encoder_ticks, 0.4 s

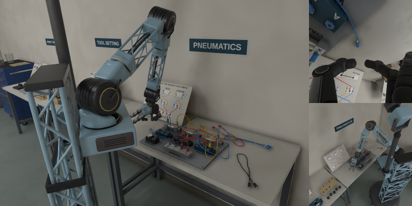R joints -34 55 23 118 -7 -11 -119, 380 565 85, -1 47 -88, -98 15 9, 21, tips 0 -23 158, 30 123 158, 0 21 160, -30 123 158. Torso joints 662. Camera 58 -880 795, 23 90 -37, 96 -27 -6
1665,2676,2310,3392,1968,1924,697,21,0,-23,158,30,123,158,0,21,160,-30,123,158,662

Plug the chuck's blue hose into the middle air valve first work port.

1701,2710,2335,3393,1948,1886,673,21,0,-23,158,30,125,157,0,21,160,-30,125,157,662
